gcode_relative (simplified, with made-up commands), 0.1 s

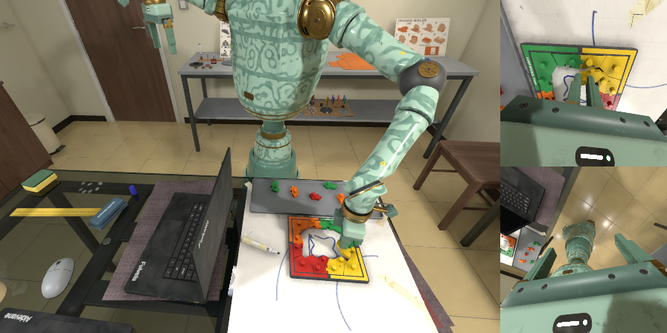R 386 -143 1207, 0 0 -100, 0 -100 0, 110. L 289 571 795, 0 0 -100, 83 56 0, 11. Base. Camera 734 708 1390, -49 -60 -63, -76 65 -3

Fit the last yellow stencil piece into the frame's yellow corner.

T2 G91 G1 X0.1 Y0.2 Z-1.0 A0.0 B0.0 C0.0 S6.8
